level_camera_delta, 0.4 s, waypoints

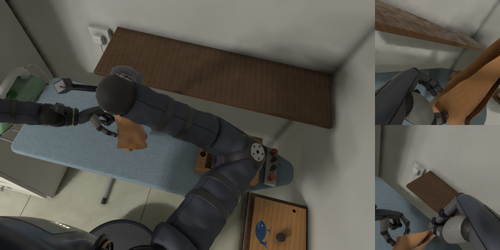R -141 566 382, -14 99 8, 2 -8 100, 0, tips 13 43 124, 23 45 124, 6 50 127, -10 43 56, -22 42 51. L -188 796 401, 77 45 -46, -51 -1 -86, 35, tips 15 -22 124, 24 -72 125, 6 -72 126, -10 -40 66, -21 -39 59. Base. Camera 1833, 6 88 47, 100 -7 0

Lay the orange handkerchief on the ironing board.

R500500500500500500501t505523490i497492496m498486493r500500500l500500500 L503501499500502500499t501499500i500500500m500501499r499500499l499500500 B500500500
